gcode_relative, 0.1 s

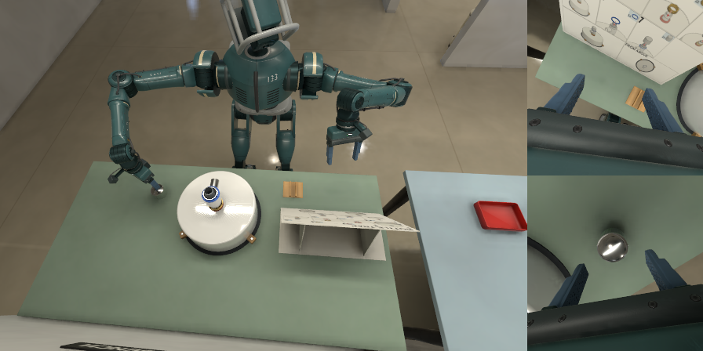R 455 -443 854, 1 0 -100, -47 -88 0, 82. L 409 321 1029, 39 9 -92, 26 -97 2, 83. Base. Camera 881 102 1736, -48 -6 -87, -7 100 -3

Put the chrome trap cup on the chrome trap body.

T1 G91 G1 X-0.1 Y1.1 Z-8.5
